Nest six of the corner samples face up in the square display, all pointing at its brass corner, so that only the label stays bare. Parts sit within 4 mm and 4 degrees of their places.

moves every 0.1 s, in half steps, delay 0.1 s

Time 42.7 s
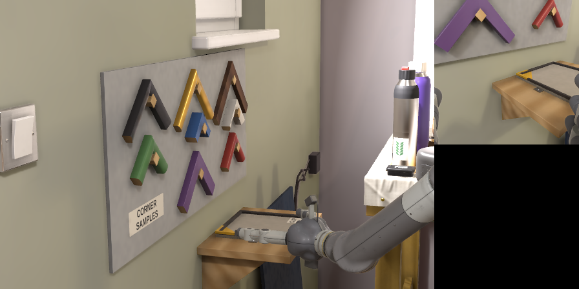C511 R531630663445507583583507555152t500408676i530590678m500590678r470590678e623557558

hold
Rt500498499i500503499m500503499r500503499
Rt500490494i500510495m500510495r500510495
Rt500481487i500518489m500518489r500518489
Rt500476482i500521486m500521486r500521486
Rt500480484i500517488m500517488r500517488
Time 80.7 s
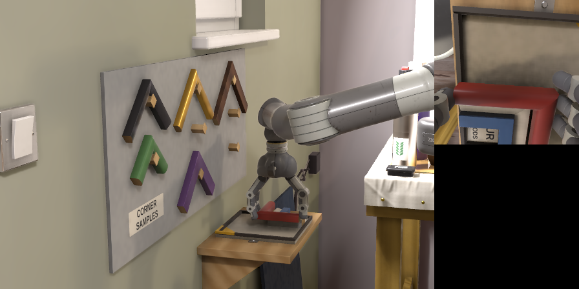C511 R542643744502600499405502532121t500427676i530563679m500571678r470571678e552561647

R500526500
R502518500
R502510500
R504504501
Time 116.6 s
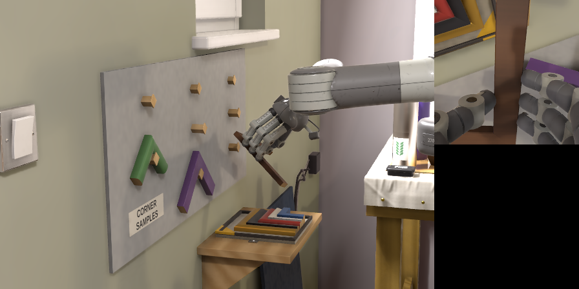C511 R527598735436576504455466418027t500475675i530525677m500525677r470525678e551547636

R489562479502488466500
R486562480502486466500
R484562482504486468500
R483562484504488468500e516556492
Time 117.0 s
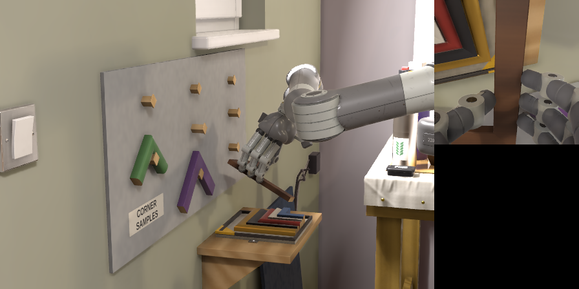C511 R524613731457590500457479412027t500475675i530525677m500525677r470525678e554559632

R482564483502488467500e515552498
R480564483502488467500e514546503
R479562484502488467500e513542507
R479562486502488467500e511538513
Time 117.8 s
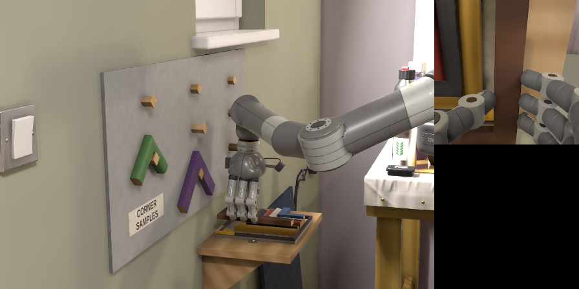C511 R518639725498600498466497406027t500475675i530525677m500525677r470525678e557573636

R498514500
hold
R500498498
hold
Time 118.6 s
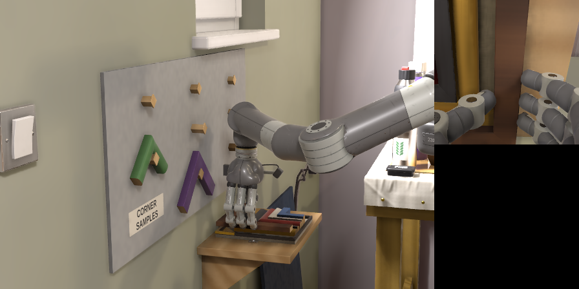C511 R517643725499600498466497406027t500475675i530525677m500525677r470525678e558574636

R500514502498500501500e492486506
R500512500498500501500e495490505
R500510498e495490503
R500508500e498496501
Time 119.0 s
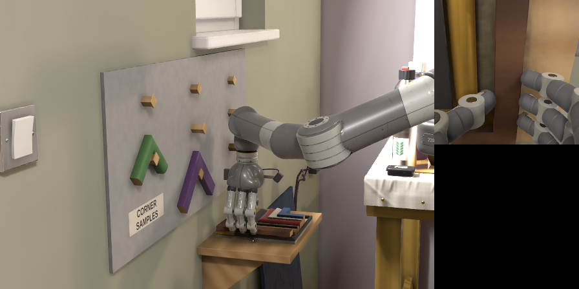C511 R517646725497600496465495406027t500475675i530525677m500525677r470525678e557572637

R500506500500500500500e499500504
R502506500e501504504
Re501504502
hold
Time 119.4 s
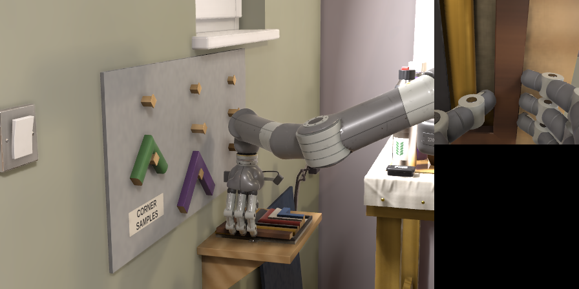C511 R517647725498600495465495406027t500475675i530525677m500525677r470525678e557572637

R500502500
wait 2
Rt500508498i500495499m500496499r500495499
Rt500501500i500499500m500499500r500499500
R500502498t500499500i500502500m500502500r500502500
Rt500499500
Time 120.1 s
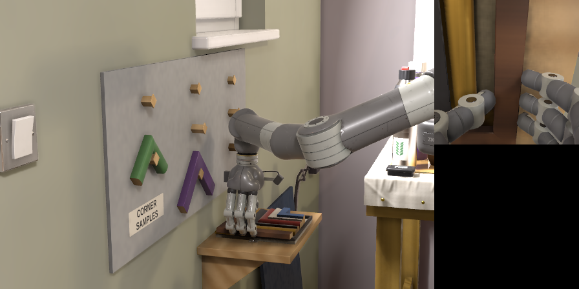C511 R517647725497600496465495406028t500474675i530525678m500525677r470525678e557572637

hold
hold
hold
Rt500500499
R499498498504498499500m500499500
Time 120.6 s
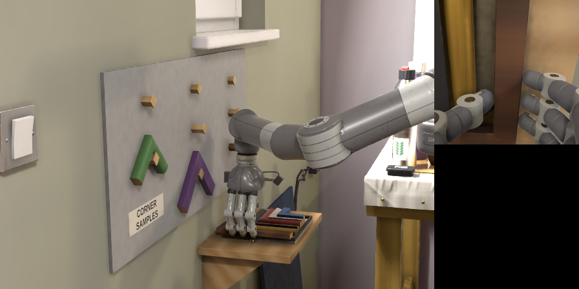C511 R517647725498600496465495406031t500473675i530527677m500527677r470527678e557572637

R497496497514498495500
R497494495520500493500e511510464
R499492496523500491500e510502459
R500494498521498491500e511502464
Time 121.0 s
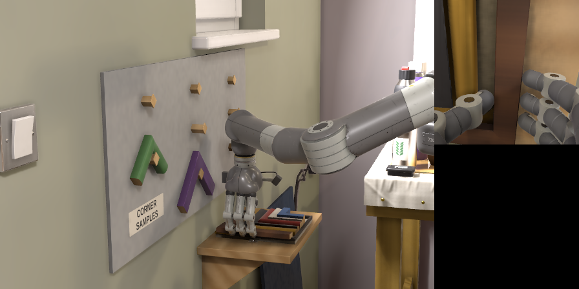C511 R517646725501600506466506406031t500472674i530527677m500526677r470527678e559574632

R502496500518498492500t500499501m500501500r500501500
R503498505512500495500e506504485
R504498509507500498500
R505498514
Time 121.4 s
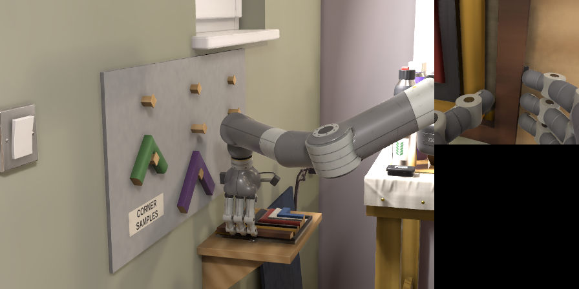C511 R517645725506598518467519407032t500472675i530527677m500527677r470527678e560575627

R505500514
R505500514e492488508
R503500513e490482508
R503500511e492486506
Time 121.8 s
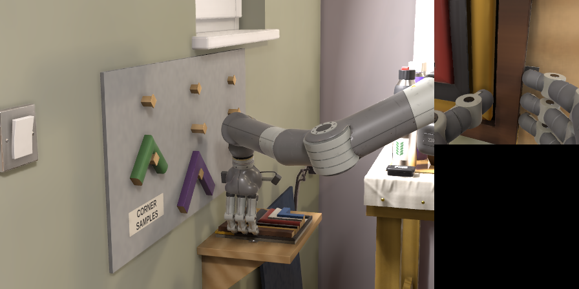C511 R518645729506598518467519408033t500471675i530527677m500527677r470528678e560574628

R504500509e497496505
R502500507
R503500505
R501500504t500499500i500501500
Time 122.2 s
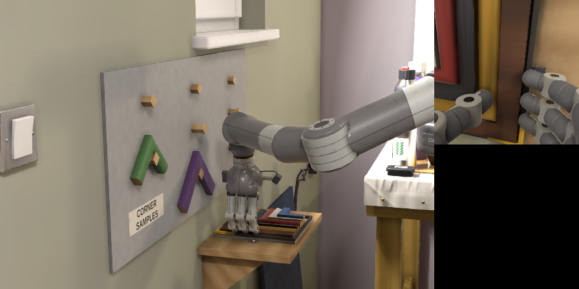C511 R519645730506598518467519408033t500471675i530527677m500527677r470528678e559572629

hold
Rm500501500
Rm500501501
Rt500499501
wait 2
R502486499t500491500i500509501m500508500r500509500
R507468498t500483500i500517501m500517500r500517500
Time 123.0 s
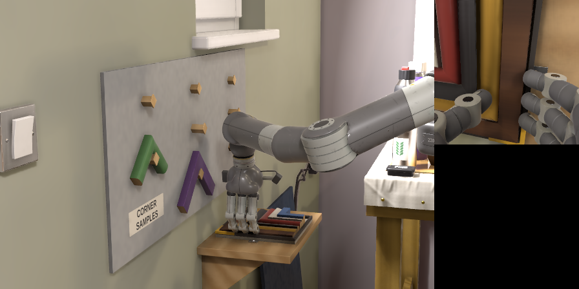C511 R519645731506598518467519408036t500470676i530528678m500528678r470528678e558572629

R520448495503500503500t500476499i500522500m500521500r500522500
R537434493506500508500t500481500i500518500m500518500r500518500e508486459
R554434489510500517500e524504438
R571444489517500525500
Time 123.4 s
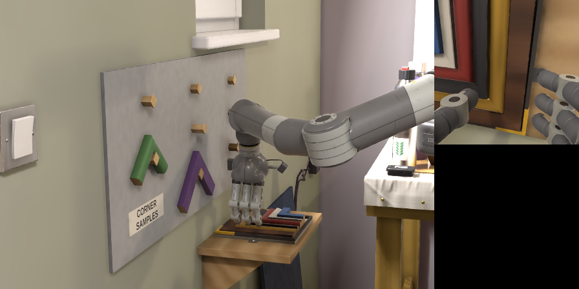C511 R523635730503598521467521408074t500450676i530548678m500548679r470548678e559569624

R587456491520500528500
R594466495518502525500e545528437
R595476501514502518500e535526459
R583484504508500510500e520514478
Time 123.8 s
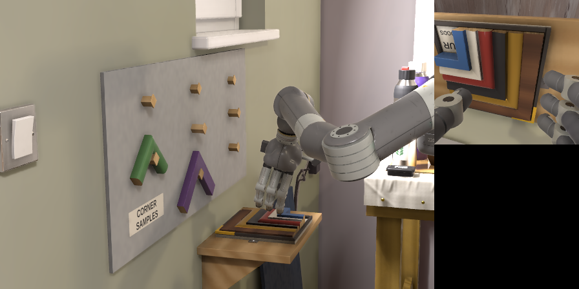C511 R543624728482592535461526412084t500445676i530553678m500553678r470552678e569575606

R563492505503500505500e508508494
R538498503
R518500502
hold
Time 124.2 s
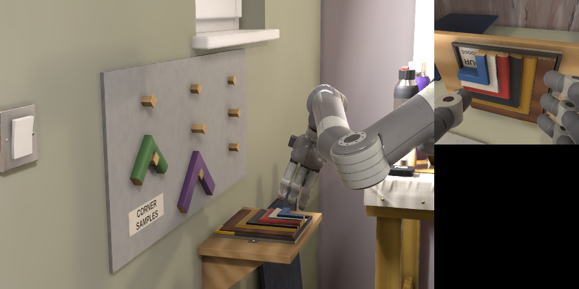C511 R555622729479590537461527412084t500445676i530553678m500553678r470552678e570576605

R500502500
hold
hold
hold
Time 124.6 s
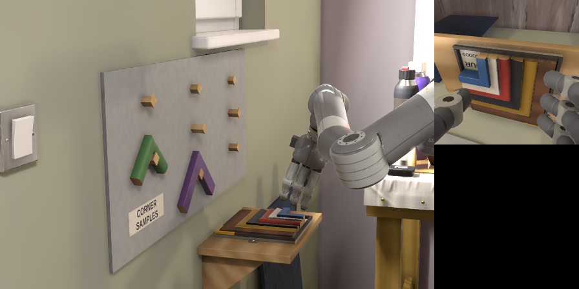C511 R556622729479590537460527412084t500445676i530553678m500553678r470552678e570576606

hold
hold
hold
hold
